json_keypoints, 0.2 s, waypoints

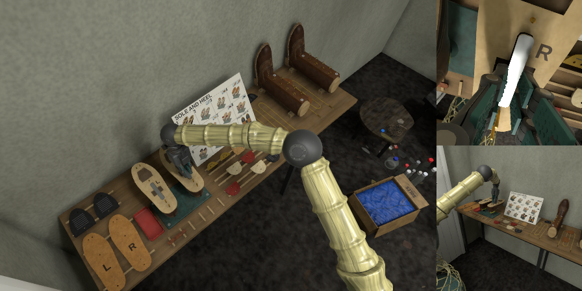R 857 -10 174, -17 -1 -98, 12 -99 -1, 15. Base. Camera 267 175 1299, 46 -28 -84, -55 -83 -3
{"arm": {"points": [878.1, -8.3, 292.0, 855.2, 7.5, 174.0, 859.3, -27.3, 173.7]}, "base": [0.0, 0.0, 0.000]}

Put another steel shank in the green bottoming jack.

{"arm": {"points": [877.6, -7.9, 285.7, 854.8, 6.0, 167.7, 858.6, -25.1, 167.5]}}
